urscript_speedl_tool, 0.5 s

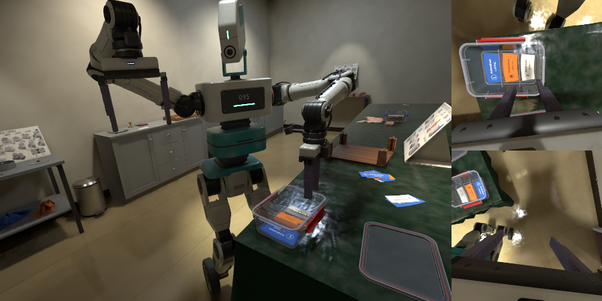R -236 87 576, 0 100 0, -93 0 -37, 128. L 256 355 621, 0 100 -1, 61 1 80, 57. Base. Camera 464, -2 30 95, 100 8 0

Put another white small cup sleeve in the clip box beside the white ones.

speedl(in_tool([0.000, 0.000, 0.000, 0.00, 0.00, 0.00]), a=5) # right
rq_move(0) # right
speedl(in_tool([-0.209, 0.239, 0.016, 0.00, 0.00, -0.50]), a=5) # left
rq_move(141) # left
set_base([0.000, 0.000, 0.000])
